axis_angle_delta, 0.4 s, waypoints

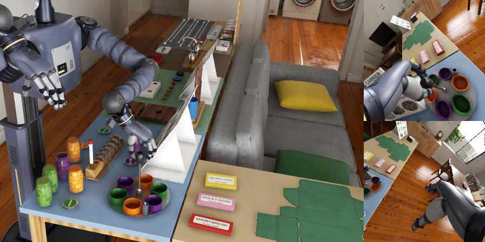R 384 -458 538, 0 0 -100, 100 0 0, 96, tips 15 -12 123, 21 106 124, 4 106 125, -13 107 122, -28 104 102. L 506 -113 187, 0 0 -100, -97 -24 0, 36, tips 15 -21 125, 23 -72 126, 7 -72 126, -10 -40 66, -21 -39 59. Base. Camera 1057 -1274 1034, -29 83 -48, 93 36 7

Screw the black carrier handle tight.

right position: 0.0 -0.1 0.0
left position: -0.1 -0.1 0.0; rotation: 0.01 0.00 1.00 26.5; gripper: 2.5; thumb: 0.0 -0.1 0.0; index: 0.0 1.0 -0.1; middle: 0.0 1.0 -0.1; ring: 0.0 0.0 0.0; little: 0.0 0.0 0.0
base: 0.0 0.0 0.0
